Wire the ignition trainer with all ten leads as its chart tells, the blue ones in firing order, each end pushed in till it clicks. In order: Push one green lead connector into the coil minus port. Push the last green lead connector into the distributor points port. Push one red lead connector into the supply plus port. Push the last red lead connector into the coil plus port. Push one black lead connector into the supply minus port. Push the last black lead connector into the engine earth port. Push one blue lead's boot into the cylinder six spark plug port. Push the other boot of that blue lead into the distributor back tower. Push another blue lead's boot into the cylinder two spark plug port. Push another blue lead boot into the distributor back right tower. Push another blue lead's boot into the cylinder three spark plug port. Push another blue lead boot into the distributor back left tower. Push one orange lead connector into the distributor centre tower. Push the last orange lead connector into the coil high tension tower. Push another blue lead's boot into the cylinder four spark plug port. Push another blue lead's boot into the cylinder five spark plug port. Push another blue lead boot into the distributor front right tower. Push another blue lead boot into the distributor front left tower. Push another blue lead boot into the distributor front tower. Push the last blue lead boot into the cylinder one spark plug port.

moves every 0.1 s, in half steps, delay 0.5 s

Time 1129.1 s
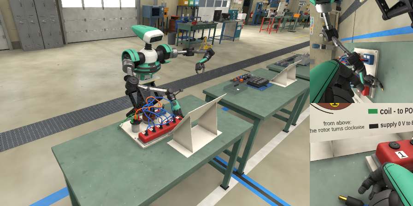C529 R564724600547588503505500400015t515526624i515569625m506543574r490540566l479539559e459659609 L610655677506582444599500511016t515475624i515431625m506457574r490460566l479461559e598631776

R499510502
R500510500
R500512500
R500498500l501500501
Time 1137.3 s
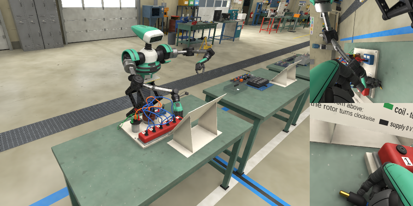C529 R562728597517599502510500401007t515530624i515561626m506543574r490540566l479539560e469656611 L610655677506582444599500511016t515475624i515431625m506457574r490460566l479461559e598631776

Rm500500497r500500497
Rm500500497r500500497l501501498
Rt502520494m500500497l500500498
Rm500500497r500500497l500500498
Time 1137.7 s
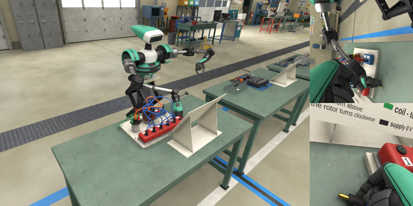C529 R562728597517599502510500401005t515531625i516558626m506544574r490540566l478539559e469656611 L610655677506582444599500511016t515475624i515431625m506457574r490460566l479461559e598631776

Rm500500497r500500497l500500498
hold
R501498503500498500500m500500497r500501497l500501498
R505496504500496500500
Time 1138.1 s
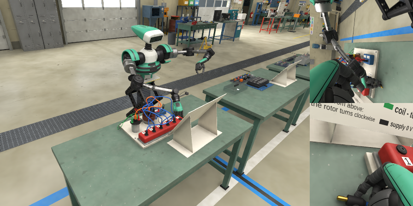C529 R562728597517599502510500401003t515532625i520556626m506544570r490540562l479540556e469656611 L610655677506582444599500511016t515475624i515431625m506457574r490460566l479461559e598631776

R513494506500492500500
R521494512500488500500t503514496i498487495m500501498r499501499l500501498
R527496517500486500500t503510497i498491497
R533496520498482499500r500502499l500501499
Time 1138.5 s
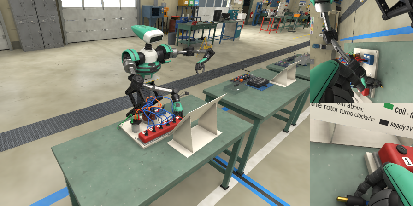C529 R562728598517599502510500401003t514532625i520556626m506544566r490540559l479540553e469656611 L610655677506582444599500511016t515475624i515431625m506457574r490460566l479461559e598631776

R533498520498482499500t502510497i501490497r500502500
R530500516501482498500t501510497
R525502516501484498500
R521504512500488500500
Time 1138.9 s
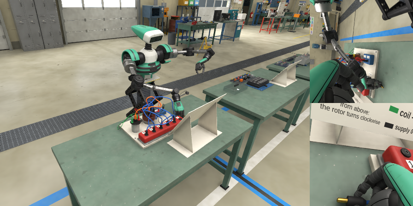C529 R565728600516599503517501401004t513532625i518557626m506544563r490541557l478541551e471656612 L610655677506582444599500511016t515475624i515431625m506457574r490460566l479461559e598631776

R514502509t499511497m500500501l500500501
R506500505500498500500
hold
R498500499
